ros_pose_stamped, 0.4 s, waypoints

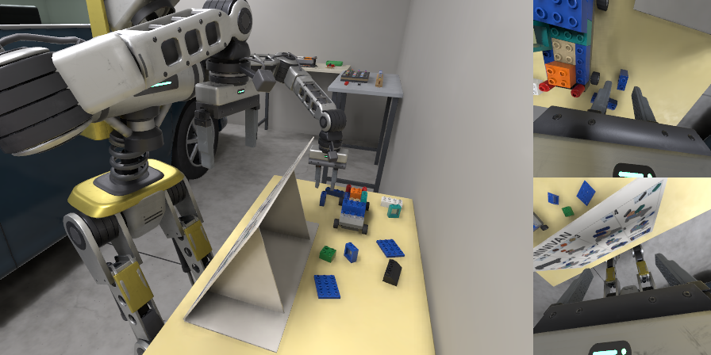R 340 -36 321, 0 0 -100, 0 -100 0, 110. L 364 391 70, 0 0 -100, -97 -26 0, 36. Base. Camera 676 -440 532, -48 75 -45, 84 55 3
right_pose: {position: {x: 0.3398, y: -0.0356, z: 0.3211}, orientation: {x: -1.000, y: 0.001, z: 0.000, w: 0.000}}
right_gripper: {position: 0.1100}
left_pose: {position: {x: 0.3641, y: 0.3914, z: 0.0704}, orientation: {x: -0.794, y: 0.608, z: 0.000, w: 0.002}}
left_gripper: {position: 0.0363}
base: {forward: 0.0000, left: 0.0000, turn_left: 0.000}

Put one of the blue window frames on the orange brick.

left_pose: {position: {x: 0.3639, y: 0.3911, z: 0.0382}, orientation: {x: -0.795, y: 0.607, z: 0.000, w: 0.002}}
base: {forward: 0.0001, left: -0.0001, turn_left: 0.000}
